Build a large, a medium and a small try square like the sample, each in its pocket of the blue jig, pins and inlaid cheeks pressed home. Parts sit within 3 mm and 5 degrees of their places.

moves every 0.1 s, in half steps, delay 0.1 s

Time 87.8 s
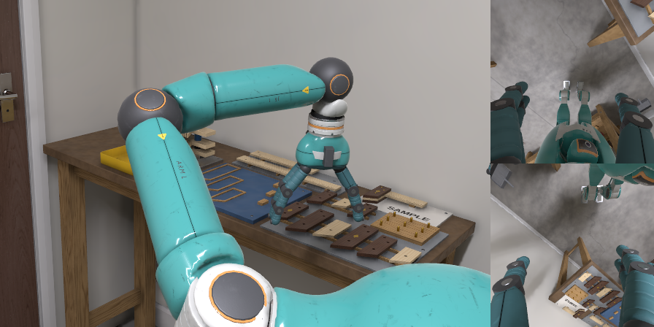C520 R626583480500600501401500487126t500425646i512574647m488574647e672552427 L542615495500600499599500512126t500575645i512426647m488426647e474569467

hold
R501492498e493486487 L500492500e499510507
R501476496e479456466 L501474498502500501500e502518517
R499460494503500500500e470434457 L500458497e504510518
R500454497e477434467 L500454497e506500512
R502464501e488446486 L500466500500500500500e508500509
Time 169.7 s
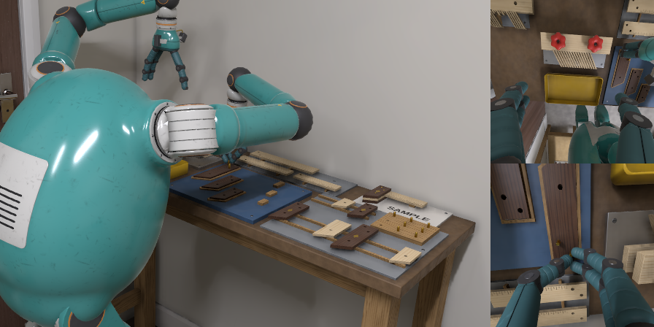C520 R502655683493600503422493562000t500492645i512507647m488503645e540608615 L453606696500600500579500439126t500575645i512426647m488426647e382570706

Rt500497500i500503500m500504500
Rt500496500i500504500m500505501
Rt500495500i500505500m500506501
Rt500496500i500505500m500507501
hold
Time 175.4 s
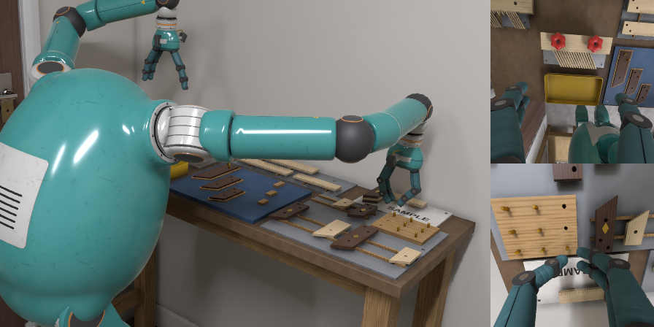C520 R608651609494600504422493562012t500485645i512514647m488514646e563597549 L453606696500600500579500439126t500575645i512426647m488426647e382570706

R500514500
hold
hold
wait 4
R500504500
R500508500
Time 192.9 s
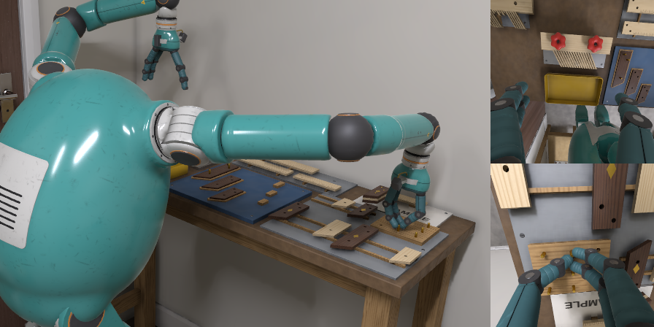C520 R606655588494600504421493562000t500492645i512508646m488503645e558590531 L453606696500600500579500439126t500575645i512426647m488426647e383570706

R475456516
R449462534
R430478547
R420492554
R415500558
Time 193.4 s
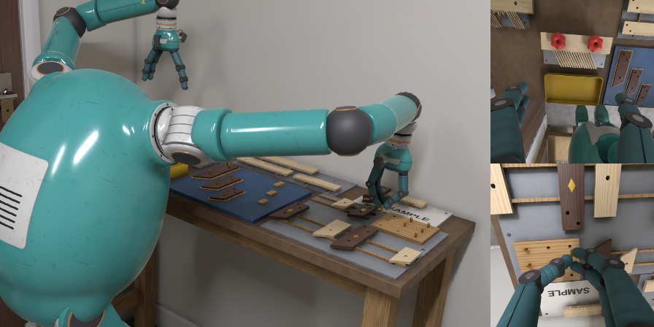C520 R591647598495600504421494562000t500492645i512508647m488504645e558587530 L453606696500600500579500439126t500575645i512426647m488426647e383570706

R416502556
R416500556e508506522
R416498556e509504527
R416500556
R416502556
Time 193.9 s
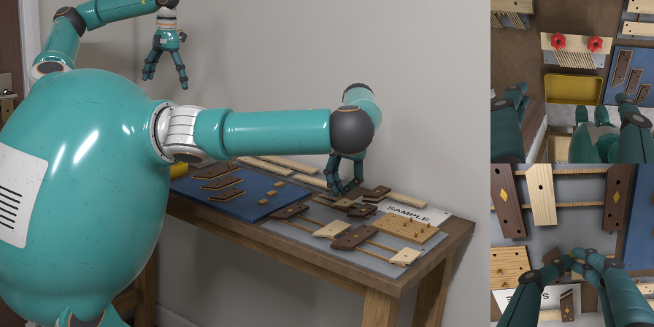C520 R570647612495600504421493562000t500492645i512508647m488504645e559588535 L453606696500600500579500439126t500575645i512426647m488426647e382570706

R415498558
R418498558
R416500556
R416500556
R416500556499502502500
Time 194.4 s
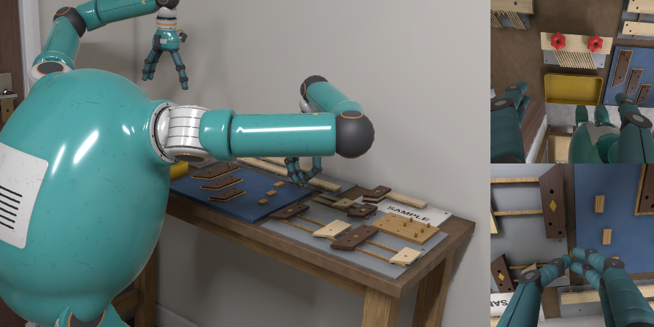C520 R546647627494600504421493562000t500492645i512508647m488504645e563595549 L453606696500600500579500439126t500575645i512426647m488426647e383570706

R416500556e500512581
R416500556e495512585
R416500556e489516590
R416500556e483514591
R419500556
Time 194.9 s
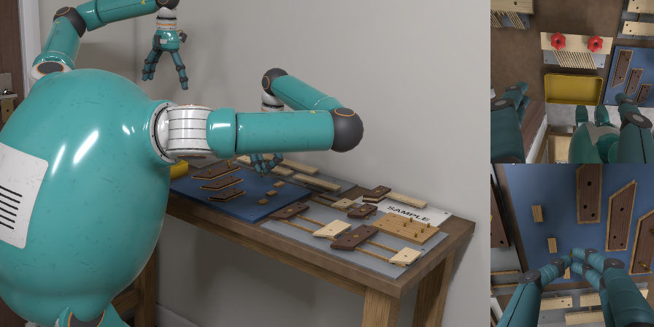C520 R520647644494600503422493562000t500492645i512508647m488504645e561600578 L453606696499600500579500439126t500575645i512426647m488426647e383570706

R422502551
R433508544
R458520528
R480530513
R495522504
